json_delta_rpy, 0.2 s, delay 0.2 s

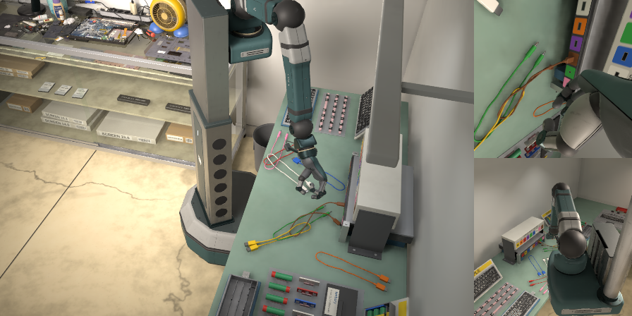R 57 -634 119, -58 -57 -59, 82 -39 -42, 11, tips 18 28 106, 17 66 108, 6 43 74. Base. Camera -495 -1496 1255, 24 68 -69, 95 -33 0

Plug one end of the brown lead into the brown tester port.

{"arm": {"position": {"x": -6.4, "y": -1.0, "z": -11.5}, "rotation": {"roll": 2.2, "pitch": -9.1, "yaw": -11.7}}}
